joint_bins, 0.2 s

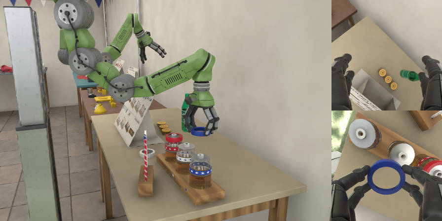R joints 26 10 32 73 112 155 -34, 490 -408 200, -2 -2 -100, -51 86 -1, 56, tips 19 -37 146, 18 35 146, -18 36 146, -18 -37 146. L joints 24 -7 72 75 132 139 -120, 551 381 415, 51 13 -85, 63 -73 26, 126, tips 18 74 147, 18 -74 147, -18 -74 147, -18 74 147. Torso joints 837. Base. Camera 34 -1336 543, 31 92 -25, 94 -33 -1

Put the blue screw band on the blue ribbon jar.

151 128 128 123 147 110 82 83 128 128 128 128 128 128 128 128 128 128 128 128 128 128 128 128 128 128 128 255 128 128 128 128 128 128 128 128 128 128 128 128 128 128 128 128
